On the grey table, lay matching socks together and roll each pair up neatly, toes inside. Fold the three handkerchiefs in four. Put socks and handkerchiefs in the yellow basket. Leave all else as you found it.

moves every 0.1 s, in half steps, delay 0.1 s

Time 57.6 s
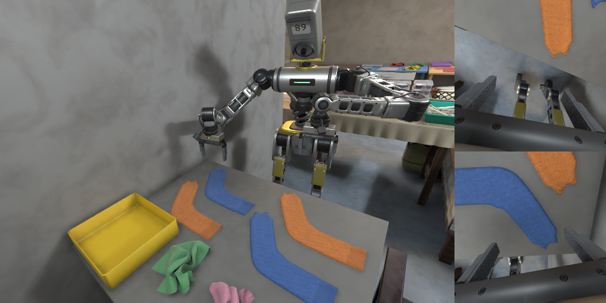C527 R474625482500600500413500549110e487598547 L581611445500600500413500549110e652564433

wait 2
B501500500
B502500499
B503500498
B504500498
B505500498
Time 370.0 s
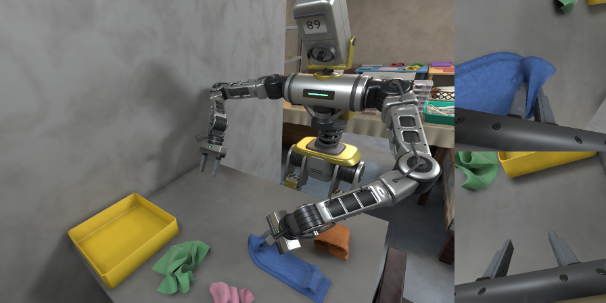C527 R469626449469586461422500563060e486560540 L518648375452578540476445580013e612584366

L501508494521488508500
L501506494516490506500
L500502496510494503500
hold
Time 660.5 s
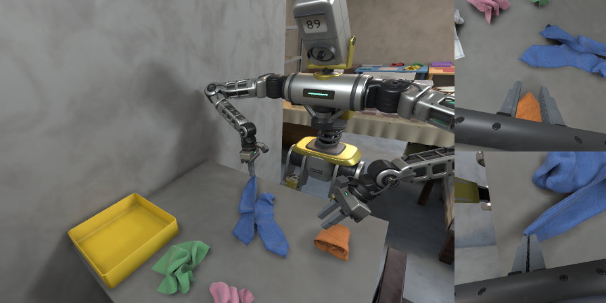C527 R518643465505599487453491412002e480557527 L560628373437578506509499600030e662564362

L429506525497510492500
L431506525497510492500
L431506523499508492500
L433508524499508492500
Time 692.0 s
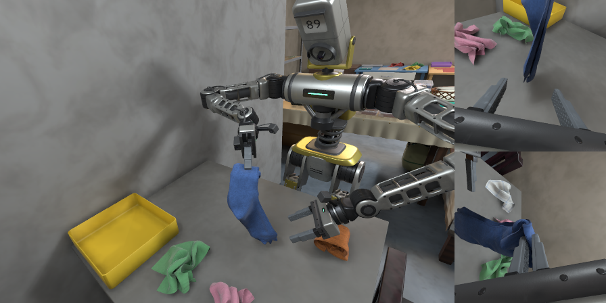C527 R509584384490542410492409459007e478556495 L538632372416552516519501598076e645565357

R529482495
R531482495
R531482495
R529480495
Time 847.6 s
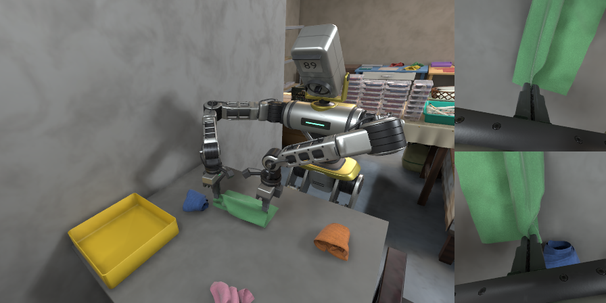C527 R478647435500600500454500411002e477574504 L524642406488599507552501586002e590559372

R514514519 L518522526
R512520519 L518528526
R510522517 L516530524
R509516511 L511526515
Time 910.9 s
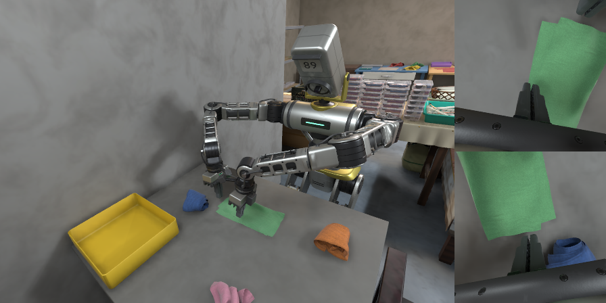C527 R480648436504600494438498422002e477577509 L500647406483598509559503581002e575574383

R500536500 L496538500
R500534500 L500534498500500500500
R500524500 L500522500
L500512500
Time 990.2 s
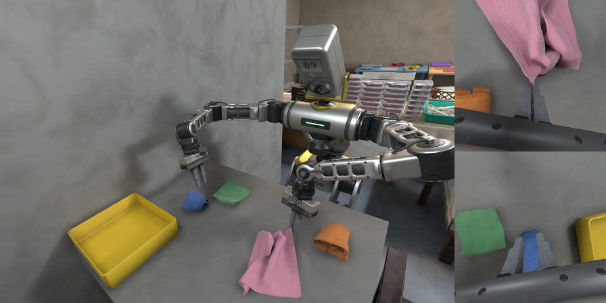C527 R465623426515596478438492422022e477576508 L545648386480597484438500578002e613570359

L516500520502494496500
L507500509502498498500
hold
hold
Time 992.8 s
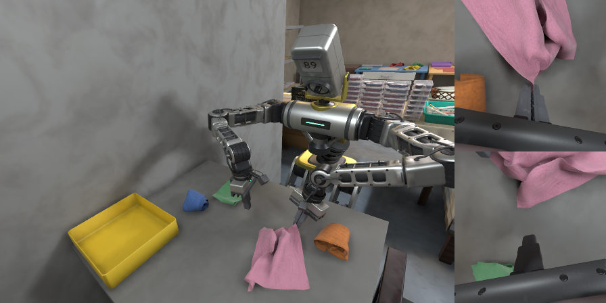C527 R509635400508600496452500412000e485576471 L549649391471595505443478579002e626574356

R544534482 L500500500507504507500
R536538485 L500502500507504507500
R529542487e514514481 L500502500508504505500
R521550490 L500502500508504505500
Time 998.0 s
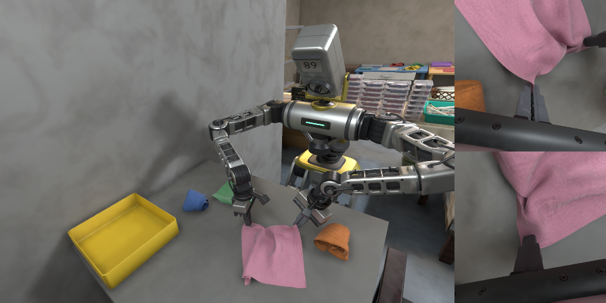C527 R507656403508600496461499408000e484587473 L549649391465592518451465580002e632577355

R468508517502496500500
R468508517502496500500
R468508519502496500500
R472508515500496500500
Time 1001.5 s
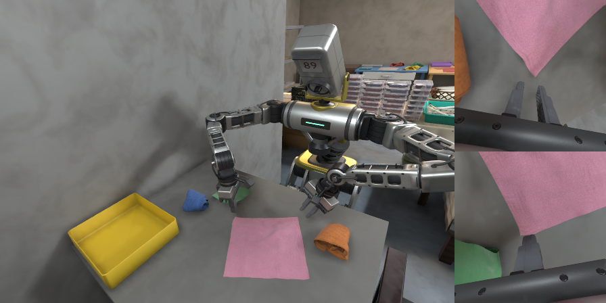C527 R495643408508600497470500405000e481581480 L561650407465591521454464581022e636578355

R488480499500496500500 L504476498485518488500
R490484499500496500500 L504478496485520488500
R490484499500496498500 L503480494485522490500
R490486497500496498500 L501482490487522493500
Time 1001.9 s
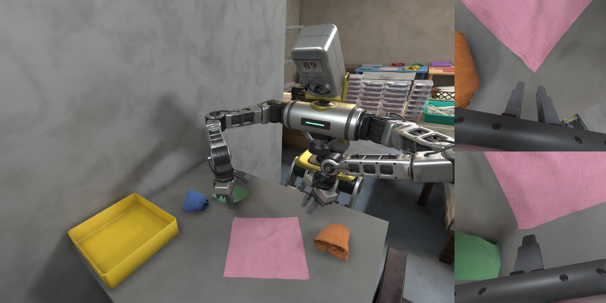C527 R493638408508600498472500404000e481580481 L562645406475596514463477590022e630572356

R490488497498496498500 L499484486488524495500
R492488497 L496484481490524495500
R492488497500498498500e502488500 L492484479491524493500
R492490497500498496500 L488486477488524495500e483478506
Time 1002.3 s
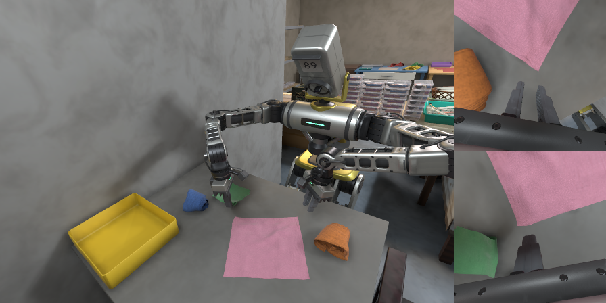C527 R491635407510599497475500403000e481579481 L562641403482598509479487597022e628568356

R492492497500496496500 L486486475488524495500
R492492497 L485486470488524495500
R494498497498498498500 L485492468490524495500
R494496497498498498500 L488492475492518495500
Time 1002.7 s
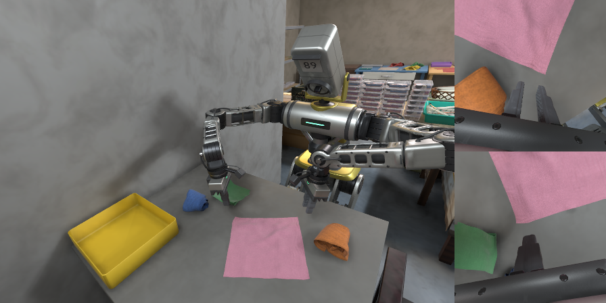C527 R489634407512599498477500403000e482577480 L560638399487599505494495600022e624565357

L491494485494510497500
L497498494
hold
hold
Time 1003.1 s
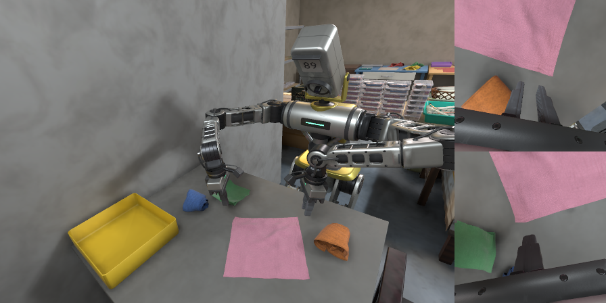C527 R488633406513599497478500402000e481577480 L558637394490599501506500600022e623564358

L500500500
R500500498500500500540 L498500498500500500528
R501500490500500500540 L495500493
R504502478500498502540 L491502487500502498500
R510506461502496504513 L484504474498502496500
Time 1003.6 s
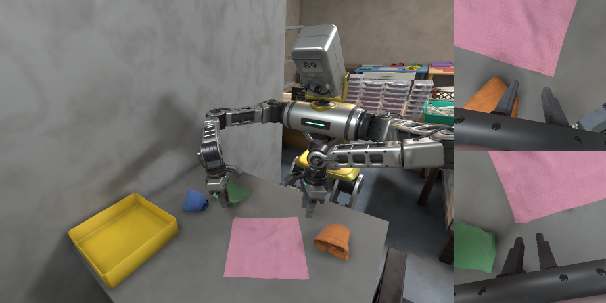C527 R488633405513599497478500402037e482577479 L557637393490599501506500600050e623564358

R513510447501496506500 L477506464498502496500
R514514443501494508500 L474508461500502496500
R511516447501494508500 L475512463501504494500
R511518453499494506500 L479514468499504494500
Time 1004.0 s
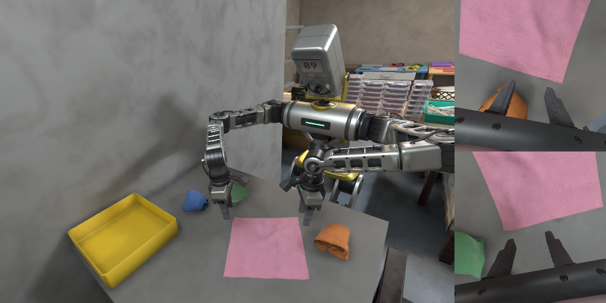C527 R491635395509600498481500402050e487578468 L553638387493600501507500600050e621565358

R510522459499494506500 L481518470498502496500
R508526465501496508500 L484520476498502496500e480502504
R507526471501496508500 L488520481498504496500e480504504
R504528482501494508500 L491520487498504496500
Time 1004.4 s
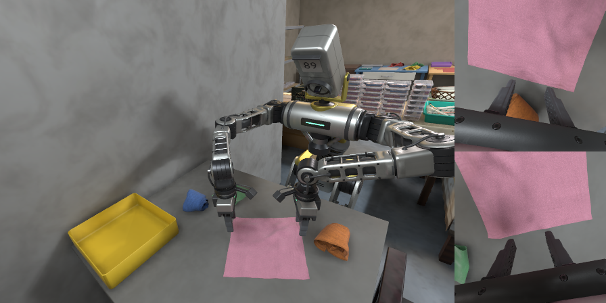C527 R493640386505600500485500401050e493580458 L549642380497600500510500600050e616567358

R503530490499494506500 L495524493498502496500
R501534494 L498528496
R500536498 L500532500
R500544500 L500538500
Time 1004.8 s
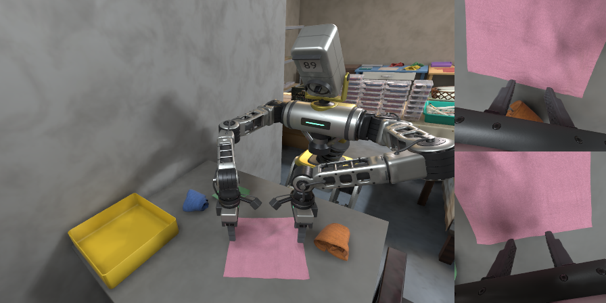C527 R494646383500600500489500401050e496583455 L547647379500600499511501599050e613570358

R500546500 L500542500
R500536500 L500534500
R500522500 L500520500
R500510502 L500508500
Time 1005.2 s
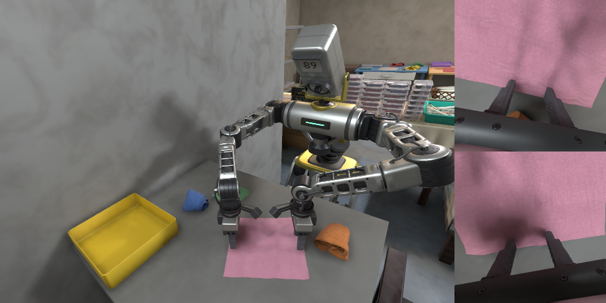C527 R494654383501600500489500401050e497588455 L548655379500600499511501599050e612574358

R500504500
L500500500
R500500500
L500500500
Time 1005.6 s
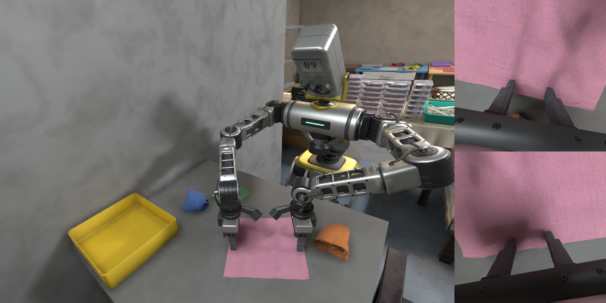C527 R494656383500600500489500401050e497589455 L548656379500600499511501599050e612575358

R500504500 L500504500
R500508500 L500508500
R500510500 L500508500
R500512500
R500510500
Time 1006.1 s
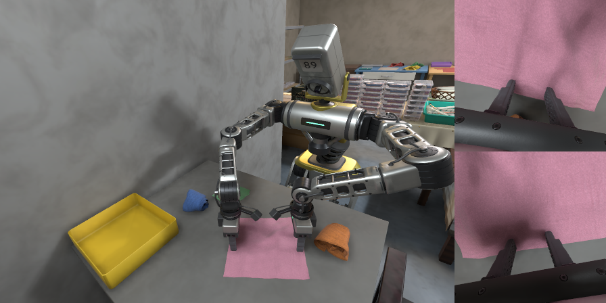C527 R494657383500600500489500401050e498589454 L548657379499600499511501599050e612575358

L500506500500500498500
R500508500500500500500
hold
hold
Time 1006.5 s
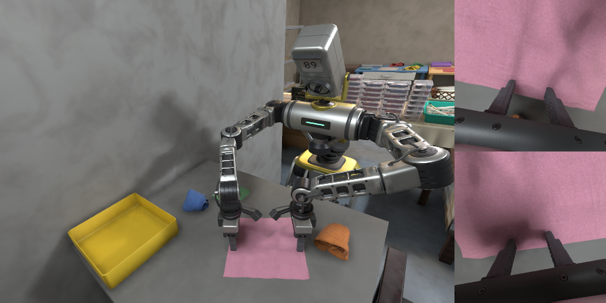C527 R494657383500600500489500401050e498589454 L548657379500600500511500599050e611575358

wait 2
R500508500500500500496 L500506500500500500496
hold
R500508500500500500496 L500506500500500500496
hold
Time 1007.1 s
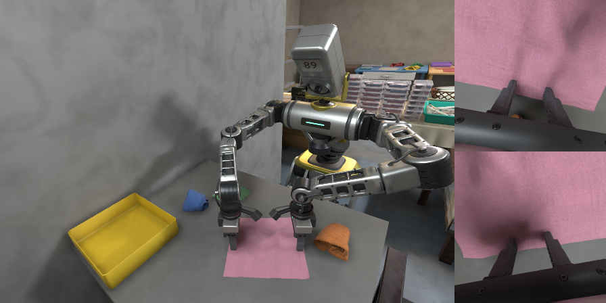C527 R494657383500600500489500401046e498589454 L547657379500600500511500599046e611575358

R500506500500500500496 L500506498500500500496
hold
R500506500500500500496 L500504498500500500496
hold
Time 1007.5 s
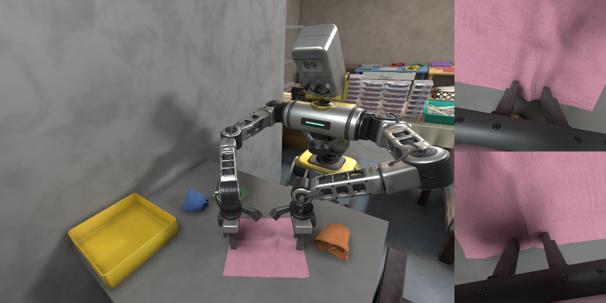C527 R494657383500600500489500401039e498589454 L547657379500600500511500599038e611575358

R500508500500500500496 L500506500500500500496
hold
R500506500500500498496 L502504500500500500496
hold
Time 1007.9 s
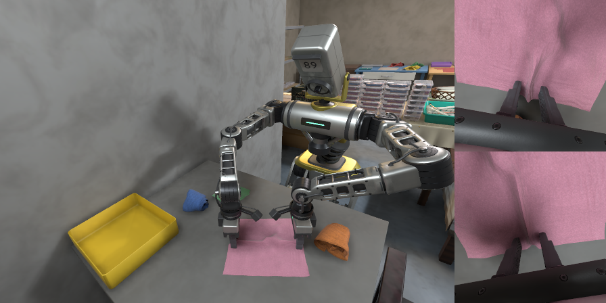C527 R494657383500600500488500401031e498589454 L547657379500600500511500599031e612575358

R500508500500500500496 L500506498500500498496
hold
R500508500500500500496 L500504500500500500496
hold
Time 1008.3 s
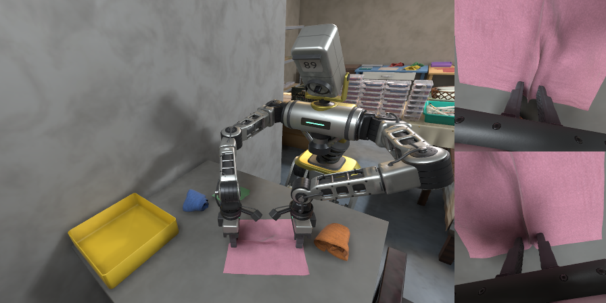C527 R494657383500600500488500401024e498589454 L547657379500600500511500599023e611575358

R500506500500500500496 L502506500500500500496
hold
R500506500500500500496 L500506498500500500496
hold
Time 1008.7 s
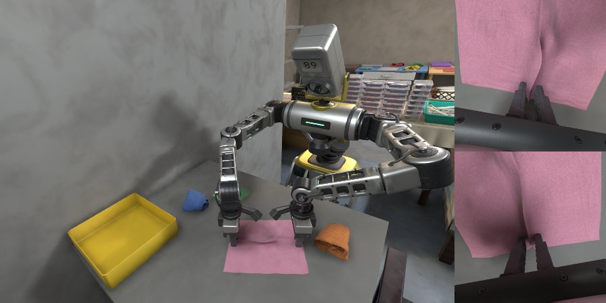C527 R494657383500600500488500401016e498589454 L547657379500600500511500599015e612575358

R500506500500500500497 L500504498500500498497
hold
R500508500500500498497 L500506500500500500497
hold
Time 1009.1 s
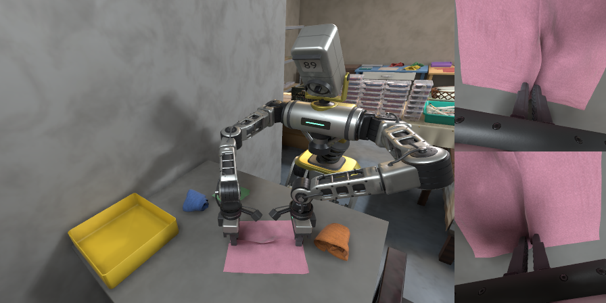C527 R494657383500600500488500401009e498589454 L547657379500600500511500599008e611575358

R500506500502498500497
hold
R500506500500500500500 L502506500500500500497
hold
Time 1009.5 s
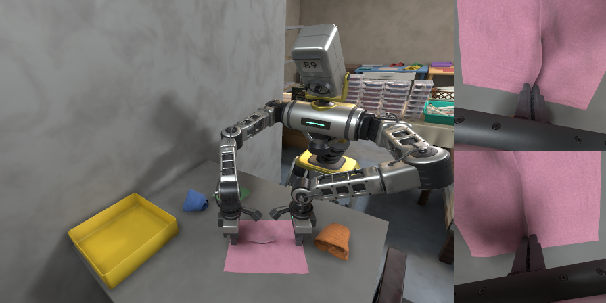C527 R494657383500600500489500401002e498589454 L547657379500600500511500599002e611575358

hold
R500506500500500500505 L500504500500500498505
hold
L500506500
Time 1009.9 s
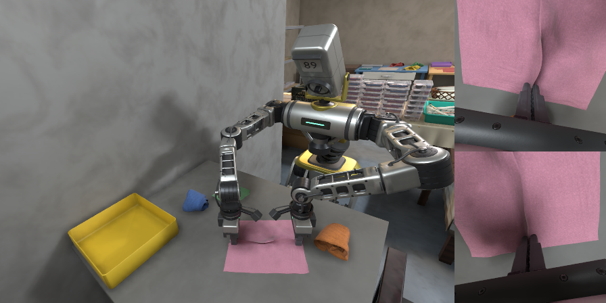C527 R494657383500600500489500401002e498589454 L547657379500600499511500599002e611575358

hold
hold
hold
hold
hold
L502504500
hold
L500506500
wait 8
R500502500 L500500500
R500496502 L502494500
R500484502 L502482500
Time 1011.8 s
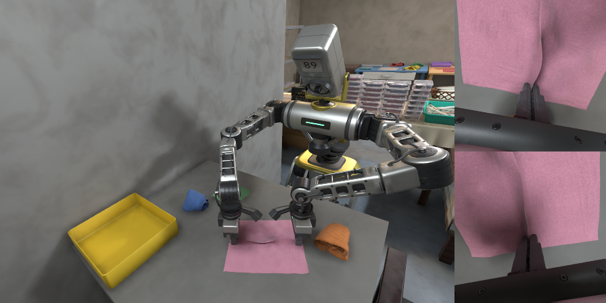C527 R494657383500600500489500401002e498589454 L547657379500600500511500599002e611575358

R500470500500498500500 L500470500
R500466500 L500466500500498500500
R500466500500498498500 L502468500
R498468500 L502468500502498500500
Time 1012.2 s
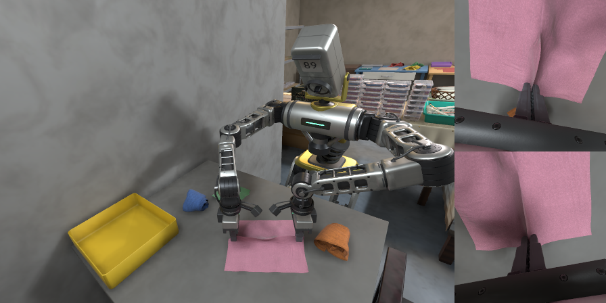C527 R494652383500600500490500401002e497587455 L548652379500600500511500599002e613573358

R498468500502498500500 L502468500
R500470498 L502470500500498500500
R500470498500498500500 L500470500
R500470500500496500500 L500472500500496500500
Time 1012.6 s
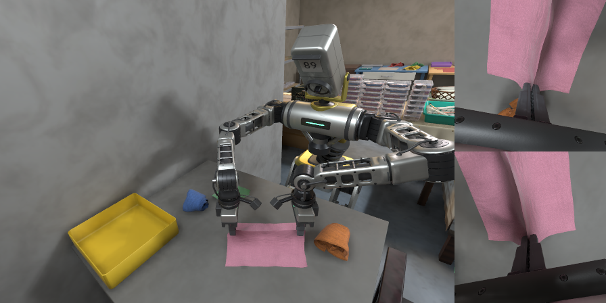C527 R493646383500600501491501400002e497584455 L548645379500600500510500600002e615570358

R500472500500494500500 L502472500500496500500
R500472496500494500500 L502472500500494500500e506480503
R501472492500492500500 L500472500500492500500
R501474488500492500500 L500474500500490500500
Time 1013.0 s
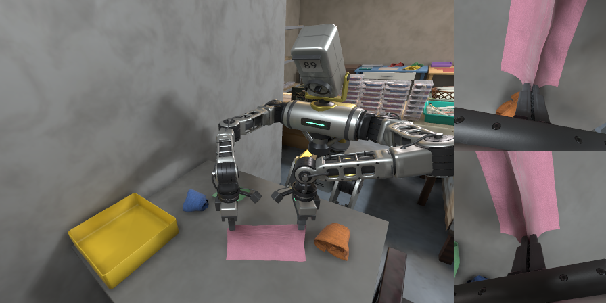C527 R493638383500600500494500400002e497581455 L548638379500600500506500600002e616567358

R499474486500492500500 L502474498500490500500
R502474482500490500500 L502474498500492500500
R502474480500490500500 L500474498500492500500
R502476478500490500500 L500476498500490500500
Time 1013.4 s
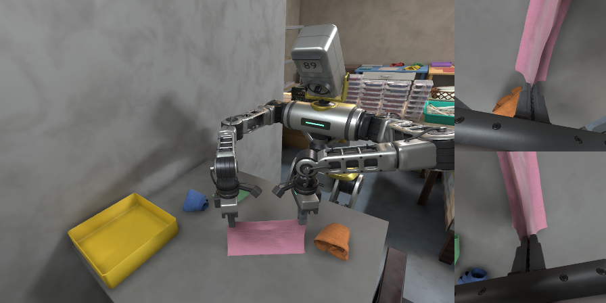C527 R493633380500600500501500400002e500578452 L549632379500600500499500600002e617564359

R500476476500490500500 L502476498500490500500
R501476472500492502500 L502476498500492500500
R503478472500492502500 L502478498500492500500
R502484480500494500500 L500484498500492500500
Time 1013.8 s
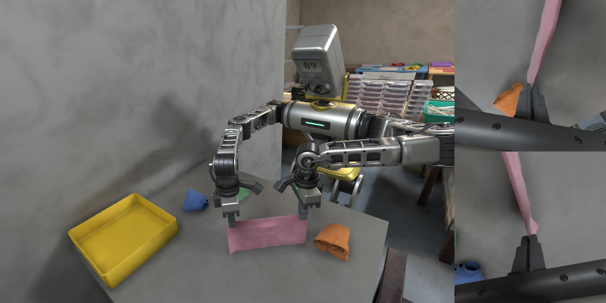C527 R494627375500600501508501400002e508576445 L549627378500600500493500600002e618562359

R501490488500496500500 L500490498
hold
hold
R498500500
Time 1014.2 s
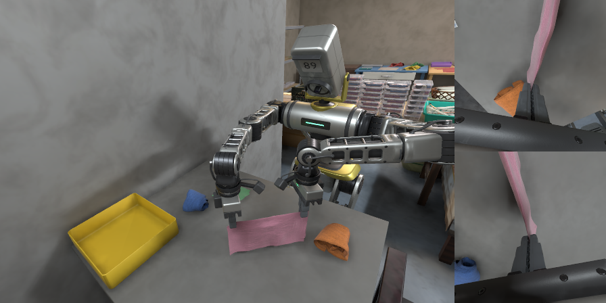C527 R494625372500600501511501401002e516575440 L549625378500600500489500599002e618561359

hold
hold
hold
hold
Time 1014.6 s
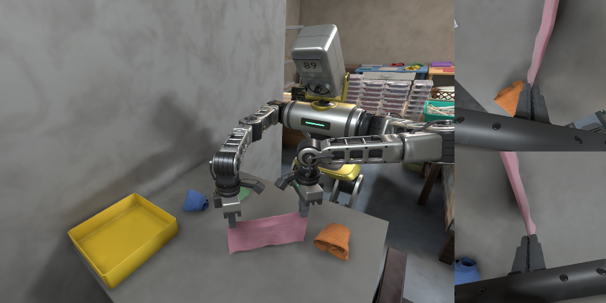C527 R494625372500600501511501401002e516575440 L549625378500600500489500599002e618561359

hold
hold
hold
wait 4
R500502500496498500500 L500500500496498500500
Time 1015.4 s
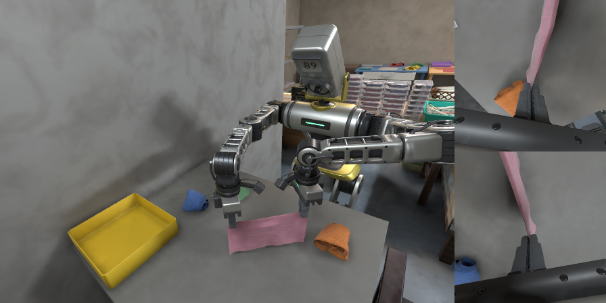C527 R494625372500600501511501401002e516575440 L549625378500600500489500599002e618561359

R500502502490498499500 L500502502492498499500
R497504506482500498500 L499504506484500498500
R497506508476500496500e419500562 L499508508478500498500
R499508510474500495500e429500563 L499508510474500497500
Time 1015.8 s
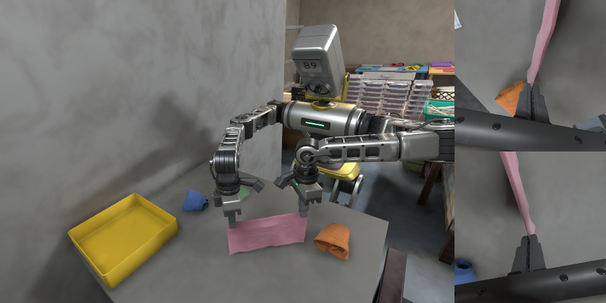C527 R494625372500600494512494401002e506575447 L549625378500600494489506599002e617559360

R501510512474500495500e439508564 L497510512474500495500e464476519
R501510512474500497500 L499510514474500495500
R499510514474498497500 L499510514474498497500
R500514516478498496500 L498514516478500498500
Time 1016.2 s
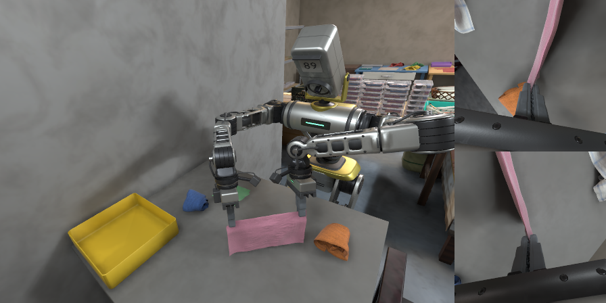C527 R493627374502597475511475404002e492577460 L549627381503597475489525596002e610555364

R498514518484500496500 L498514520484500498500
R498516520486500499500 L498516522488500499500
R498516524488500499500 L498518524488500499500
R497518526490500499500 L497520526488500499500
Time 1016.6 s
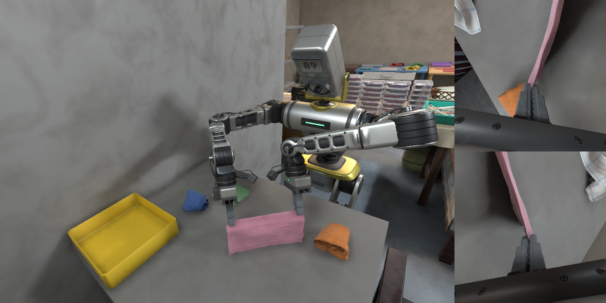C527 R493630378504592462511462408002e485580471 L548630385504593462489538592002e602554367

R497520528490500499500 L497520528490500499500
R497520526490500499500 L497520526492500499500
R497520526492500497500 L498518524492500497500
R498520524 L498520524
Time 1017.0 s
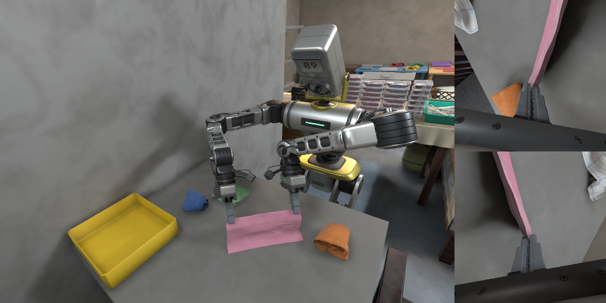C527 R493634383505589456511455411002e481584481 L548634390505590456489544589002e594555371

R498522522 L496522522
R498522520 L496522522
R498522522 L498520522
R498522522 L498520522
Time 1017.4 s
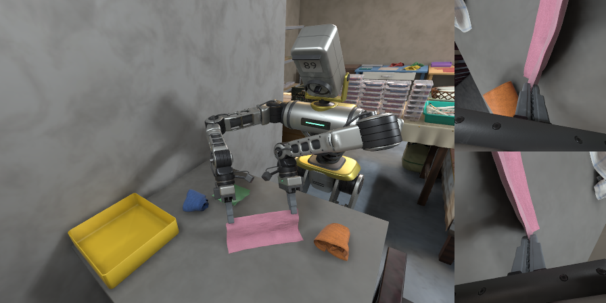C527 R492638388506588453510453412002e480586486 L547638395506588453490547588002e588558374

R498522522 L498522522
R498520522 L498522522
R498520522 L498520522
R496522522 L498520522
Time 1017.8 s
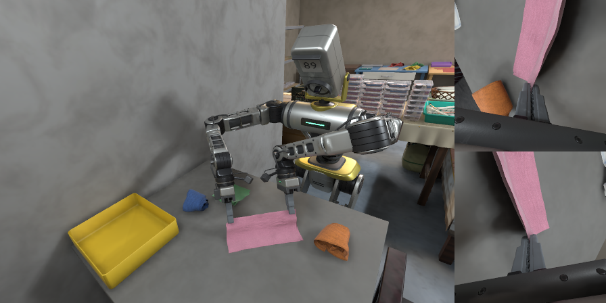C527 R492643393506588453510453412002e479588491 L547643399506588454490547588002e584561377

R498522522e496500522 L498520522e480508516
R498520524 L498520524
R498518524 L498520524
R496518524 L498520524
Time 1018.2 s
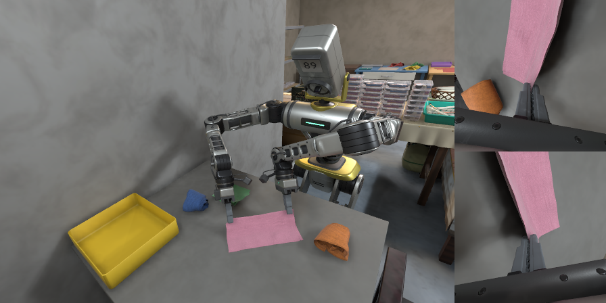C527 R491647398506588453510453412002e478589495 L546647404506588453490547588002e580563380

R498518524 L498518524
R497516526 L497514526
R497514526 L495512526
R496510520 L498510520
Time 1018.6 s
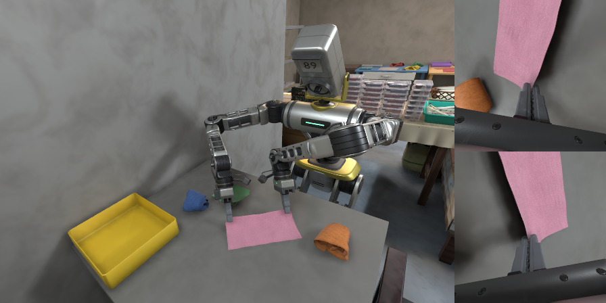C527 R491652404506588453510453412002e478590500 L545652410506588453490547588002e576566384

R499506512 L499506512
L500502504
R500500502
hold
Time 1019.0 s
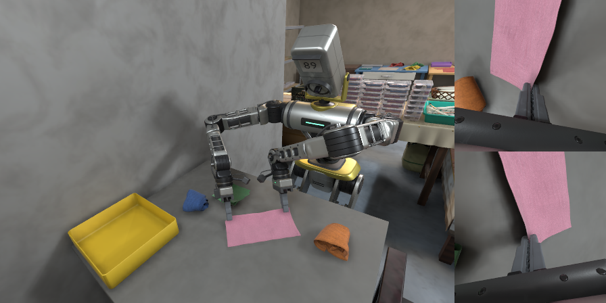C527 R490653407506588453510453412002e478591503 L545653413506588454490547588002e574568385

R500500500
R500500500500500502520 L500500502500500500520
R499498506 L499498508
R498494516 L498494516500500502500
R497486532 L497486532
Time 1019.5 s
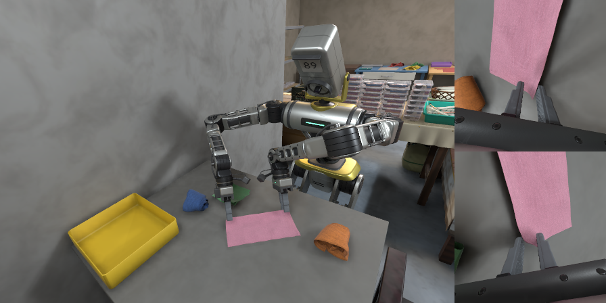C527 R490653407505588453511453412022e478591503 L545653414506588454490547588022e574568386

R496476542 L496476542
R496468536506504501500 L495468532506506501500
R496462524512510501500 L497462512512510499500
R497458514518514500500 L500460498518512500500
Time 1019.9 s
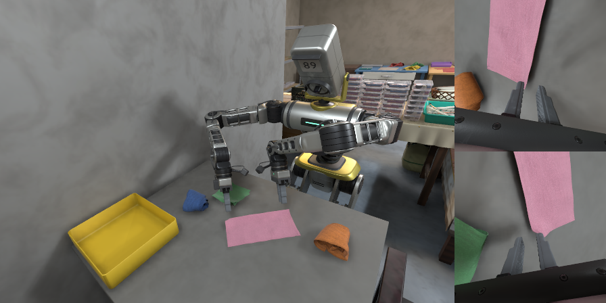C527 R489647415504590456509455411022e477588510 L544647421504590456492544589022e572566389

R497456512520516500500 L500458496520516500500
R499460508522516500500 L501460494520516500500
R501468508522516500500 L501466492520516502500
R503476508518518498500 L503476486518518502500e544488460
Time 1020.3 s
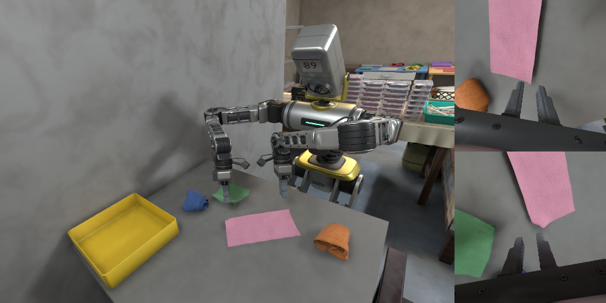C527 R489638418499595469498469405022e477583507 L544639420499595469502531595022e580562381

R505484509513520495500 L506484480516522500500
R509488509511522493500 L507488473514524499500
R511490511511522491500 L510490465512524499500
R513490511509522491500 L510490455512522501500
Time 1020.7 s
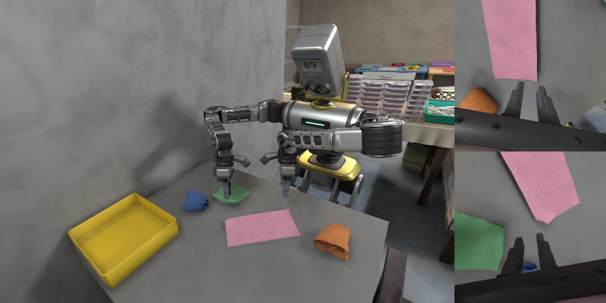C527 R490635420499598479482479404022e477580502 L545635415495598481518520596022e590561372

R513490513509522493500 L511490449512522501500
R515492514511522493500e500488496 L510492443512524501500
R515494514511522491500e500488496 L508494442512524499500
R513494513509522491500 L506494444512524499500
